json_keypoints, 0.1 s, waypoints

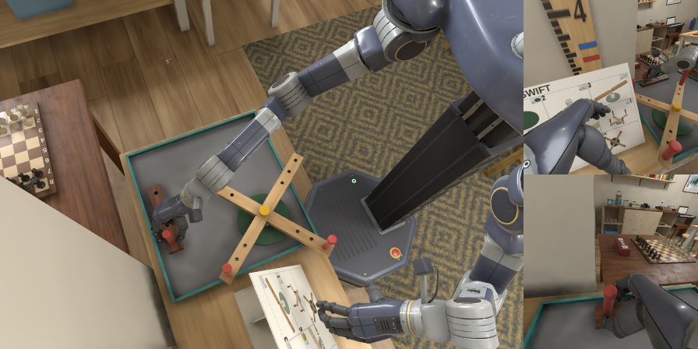R 728 -82 55, 23 44 -87, 89 -46 0, 19, tips 15 29 124, 24 65 125, 7 62 126, -10 40 66, -21 39 60. L 419 222 209, 0 -47 -88, -100 0 0, 96, tips 15 12 123, 21 -106 124, 4 -106 125, -13 -107 122, -28 -104 102. Base. Camera 634 192 985, -19 -34 -92, -91 40 4
{"right": {"points": [700.1, -135.0, 158.7, 710.2, -72.6, 54.8, 744.9, -90.7, 54.7], "thumb": [15.3, 29.5, 124.3], "index": [23.6, 64.8, 125.3], "middle": [6.6, 62.4, 125.6], "ring": [-9.7, 40.1, 65.9], "little": [-21.0, 38.9, 60.0]}, "left": {"points": [418.6, 277.7, 315.4, 360.9, 221.4, 209.2, 476.9, 221.6, 209.4], "thumb": [15.0, 12.0, 123.1], "index": [21.1, -105.7, 124.2], "middle": [4.0, -106.2, 125.3], "ring": [-12.6, -106.9, 121.5], "little": [-28.1, -104.4, 102.2]}, "base": [0.0, 0.0, 0.000]}

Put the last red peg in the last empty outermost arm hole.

{"right": {"points": [699.5, -135.1, 158.9, 713.8, -74.8, 55.0, 741.4, -89.2, 55.1], "thumb": [15.1, 32.4, 124.3], "index": [23.6, 60.1, 125.3], "middle": [6.6, 56.3, 125.7], "ring": [-9.8, 40.0, 65.9], "little": [-20.8, 38.9, 60.1]}, "left": {"points": [418.3, 278.0, 315.2, 361.0, 221.7, 208.8, 477.0, 221.9, 209.5]}, "base": [-0.2, -0.3, 0.000]}
